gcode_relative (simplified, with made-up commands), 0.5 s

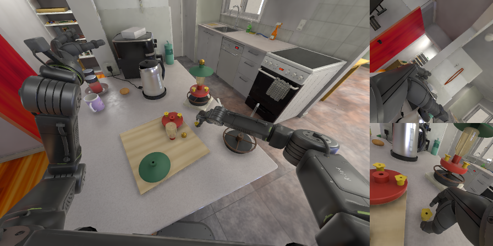R 631 -45 955, 3 37 -93, 100 3 4, 25, tips 13 13 104, 13 65 105, 5 37 63, -8 34 55, -18 33 50. L 518 286 1395, 91 -37 17, -36 -93 -12, 81, tips 13 10 103, 18 -89 104, 3 -89 105, -11 -90 102, -24 -88 86. Base. Camera 141 -2 1485, 67 4 -74, 6 -100 0

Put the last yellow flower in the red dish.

T1 G91 G1 X0.4 Y3.0 Z-15.3 A0.0 B0.0 C0.0 S13.5
T1 M100 (thumb) 0.6 6.2 0.2
T1 M100 (index) 0.1 -8.2 0.1
T1 M100 (middle) 1.0 0.0 -0.1
T1 M100 (ring) 0.5 -0.1 1.1
T1 M100 (little) -0.1 -0.1 1.2
